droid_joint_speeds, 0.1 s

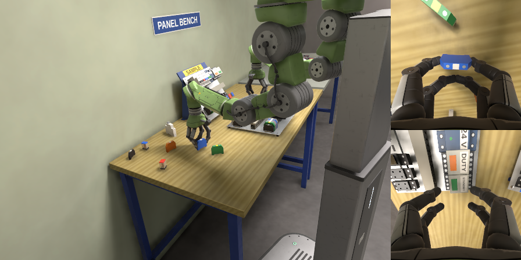R joints 17 12 55 42 126 139 96, 566 -345 129, 0 0 -100, 97 24 0, 55, tips 19 -36 147, 18 35 147, -18 33 147, -18 -33 147. L joints 0 -15 68 48 43 -125 -46, 501 195 45, 0 0 -100, 0 100 0, 48, tips 18 32 146, 18 -33 146, -18 -5 137, -18 5 138. Torso joints 808. Base. Camera -343 868 614, 71 -56 -42, -65 -75 -10

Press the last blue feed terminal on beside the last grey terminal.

[0.20, -0.37, 0.27, 0.19, -0.21, 0.25, 0.12, 0.57, 0.000, 0.000, 0.000, 0.000, 0.000, 0.000, 0.000, 0.000, 0.000, 0.000, 0.000, 0.000, -0.28, -0.23, 0.53, 0.00, 0.32, -0.49, 0.25, 0.73, 0.000, 0.000, 0.000, 0.000, 0.000, 0.000, 0.000, 0.000, 0.000, 0.000, 0.000, 0.000, -0.001, 0.000, 0.000, 0.00]
